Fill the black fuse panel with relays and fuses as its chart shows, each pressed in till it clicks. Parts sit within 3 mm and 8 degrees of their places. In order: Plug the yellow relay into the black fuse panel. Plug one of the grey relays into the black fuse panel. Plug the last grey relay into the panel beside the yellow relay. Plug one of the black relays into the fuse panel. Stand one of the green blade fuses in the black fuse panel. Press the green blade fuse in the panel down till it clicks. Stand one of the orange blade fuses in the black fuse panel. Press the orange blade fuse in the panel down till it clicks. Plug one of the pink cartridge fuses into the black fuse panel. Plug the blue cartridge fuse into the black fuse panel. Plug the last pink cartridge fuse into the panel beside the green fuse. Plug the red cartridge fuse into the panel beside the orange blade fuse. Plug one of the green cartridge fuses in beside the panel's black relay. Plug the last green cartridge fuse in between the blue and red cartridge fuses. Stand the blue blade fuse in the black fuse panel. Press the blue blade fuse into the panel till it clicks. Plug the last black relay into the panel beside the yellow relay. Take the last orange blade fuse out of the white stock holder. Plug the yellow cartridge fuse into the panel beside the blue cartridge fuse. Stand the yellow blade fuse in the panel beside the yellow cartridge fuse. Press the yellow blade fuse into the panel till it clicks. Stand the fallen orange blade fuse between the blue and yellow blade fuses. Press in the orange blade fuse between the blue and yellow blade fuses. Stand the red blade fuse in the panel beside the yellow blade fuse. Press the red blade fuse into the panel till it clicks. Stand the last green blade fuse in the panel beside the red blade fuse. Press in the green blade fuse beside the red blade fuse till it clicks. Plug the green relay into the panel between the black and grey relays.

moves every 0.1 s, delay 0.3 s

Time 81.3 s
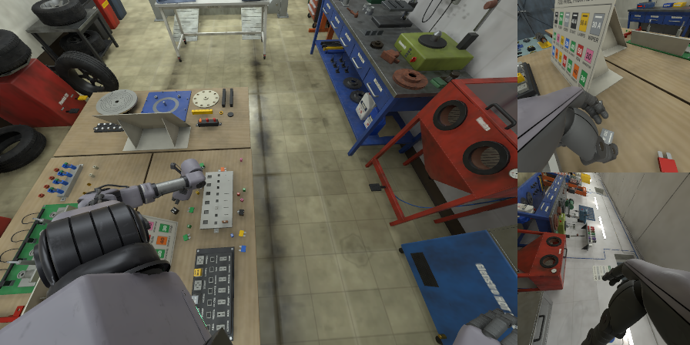C561 R625624215595530498518448584096t515488623i526605624m505606625r484606622l460602603e550623116 L394711336462588530530481594045t515482625i523422626m505423625r489460566l473463559e382625290

L500500502497484490500t500495500i500503500m500503500
L499499501497484490500t500503500i500500501m500499500r500500501
L499499501497483490500t500502500m500499500
L499498502497483490500
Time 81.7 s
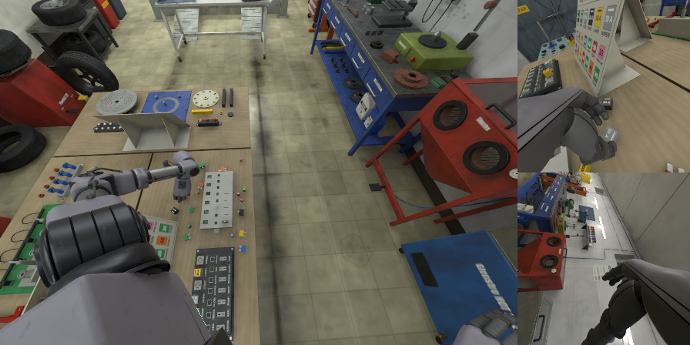C561 R625624215595530498518448584096t515488623i526605624m505606625r484606622l460602603e550623116 L394711337471594516502484599038t515479624i523425625m505426625r489460566l473463559e380616299

L500498501497483490500i500500499
L500498500498484490500
L499498500498484490500
L499498499498484491500
